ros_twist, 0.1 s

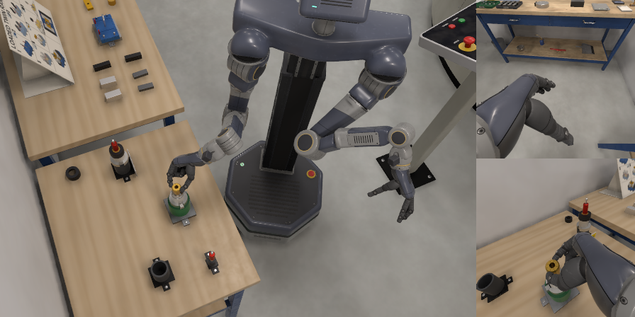R 433 -383 1001, 66 -20 -73, -30 -95 -1, 15, tips 15 26 124, 15 65 125, 6 46 63, -10 42 56, -22 41 51. L 425 287 1053, 40 -38 -83, -56 -82 10, 96, tips 15 12 123, 21 -106 124, 4 -106 125, -13 -107 122, -28 -104 102. Base. Camera 1043 -180 2366, -48 -1 -88, -13 99 6

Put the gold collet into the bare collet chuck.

right_twist: {linear: {x: 0.003, y: 0.003, z: -0.077}, angular: {x: -0.04, y: 0.01, z: 0.03}}
right_gripper: {position: 0.000}
right_thumb: {thumb_x: 0.000, thumb_y: 0.000, thumb_z: 0.000}
right_index: {index_x: 0.000, index_y: 0.000, index_z: 0.000}
right_middle: {middle_x: 0.000, middle_y: 0.000, middle_z: 0.000}
right_ring: {ring_x: 0.000, ring_y: 0.000, ring_z: 0.000}
right_little: {little_x: 0.000, little_y: 0.000, little_z: 0.000}
left_twist: {linear: {x: 0.000, y: 0.000, z: 0.000}, angular: {x: 0.00, y: 0.00, z: 0.00}}
left_gripper: {position: 0.096}
left_thumb: {thumb_x: 0.000, thumb_y: 0.000, thumb_z: 0.000}
left_index: {index_x: 0.000, index_y: 0.000, index_z: 0.000}
left_middle: {middle_x: 0.000, middle_y: 0.000, middle_z: 0.000}
left_ring: {ring_x: 0.000, ring_y: 0.000, ring_z: 0.000}
left_little: {little_x: 0.000, little_y: 0.000, little_z: 0.000}
cmd_vel: {linear: {x: 0.000, y: 0.000}, angular: {z: 0.00}}
